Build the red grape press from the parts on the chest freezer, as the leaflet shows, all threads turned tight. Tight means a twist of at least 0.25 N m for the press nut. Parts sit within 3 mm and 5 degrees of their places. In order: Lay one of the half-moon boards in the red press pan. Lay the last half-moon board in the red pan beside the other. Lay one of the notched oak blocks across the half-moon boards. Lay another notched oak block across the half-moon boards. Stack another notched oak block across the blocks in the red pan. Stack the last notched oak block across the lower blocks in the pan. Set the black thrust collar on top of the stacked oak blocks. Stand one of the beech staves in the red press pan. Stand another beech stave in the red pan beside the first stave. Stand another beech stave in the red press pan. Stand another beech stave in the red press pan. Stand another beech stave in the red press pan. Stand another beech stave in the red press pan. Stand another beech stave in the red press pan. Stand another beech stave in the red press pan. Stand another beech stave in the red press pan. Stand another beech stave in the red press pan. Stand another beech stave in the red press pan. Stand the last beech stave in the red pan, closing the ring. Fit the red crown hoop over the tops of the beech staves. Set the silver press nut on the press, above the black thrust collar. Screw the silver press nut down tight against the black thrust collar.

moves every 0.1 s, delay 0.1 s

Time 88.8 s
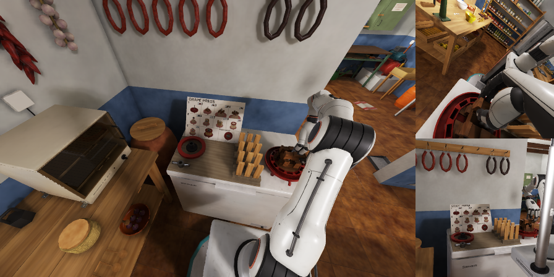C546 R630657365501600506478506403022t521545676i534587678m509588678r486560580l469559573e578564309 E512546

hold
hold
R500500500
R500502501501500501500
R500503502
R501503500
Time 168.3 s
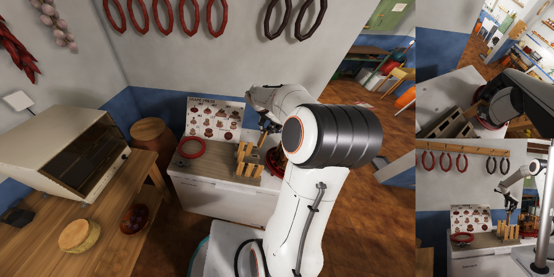C546 R586644398500600502599500511009t522551676i534581678m509582677r486561579l469559572e546543290 E512546

R529499485498535499500
R528499486498535499500
R527500487499533499500
R525501487499530500500
R519506489499523500500
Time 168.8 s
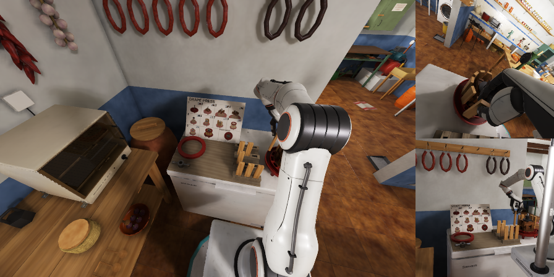C546 R600643391502600501586499450009t522551676i534581678m509582677r486561579l469559572e551551303 E512546

R512511493499515500500
R505510497499507500500
R502504498
Ri498490496m499492497
hold
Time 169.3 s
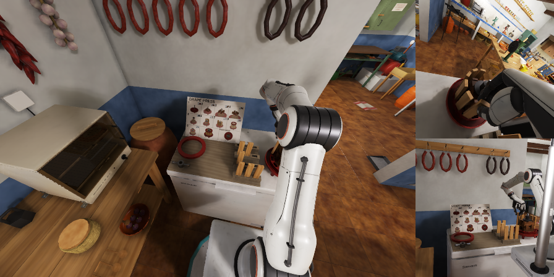C546 R605646389502600499575498434009t522551676i534581678m509582677r486561579l469559572e555556309 E512546

hold
R502500499
R503502498
R504503497
R503502497
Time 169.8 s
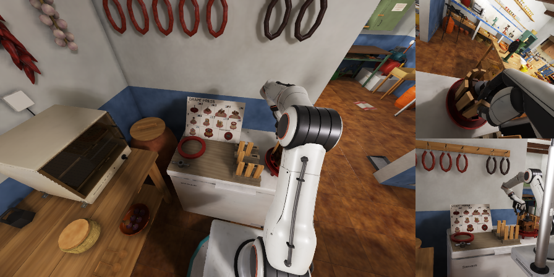C546 R605647389502600499575498434009t522551676i534581678m508582678r486561579l469559572e555556309 E512546

R502501498
hold
R500501499
R500501499
R500502499
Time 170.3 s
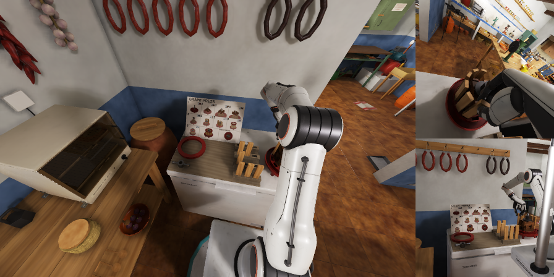C546 R606648388502600499575498434009t522551676i534581678m508582678r486561579l469559572e556556309 E512546

R500502499
R500502499
R500502499
R500503499
R500505499500501500500
R500499499500500500500
